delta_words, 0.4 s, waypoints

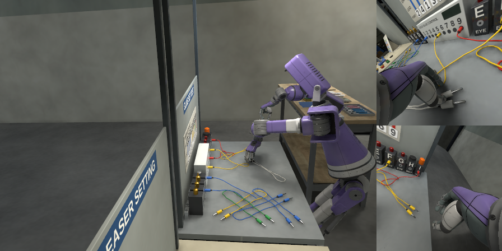R 552 674 2095, 0 100 0, -80 0 60, 26, tips 15 26 124, 24 67 125, 6 67 125, -10 40 66. L 378 874 1804, -4 100 3, 68 0 73, 25, tips 15 -27 124, 23 -67 126, 6 -67 125, -10 -41 66. Base. Camera 899, -2 32 95, 100 5 0

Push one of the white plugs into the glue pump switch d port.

R right 0 open 1t500500500m500500500r500500500 L right 7 down 9 away 7 tipaway 0 open 1t500501500r500500499
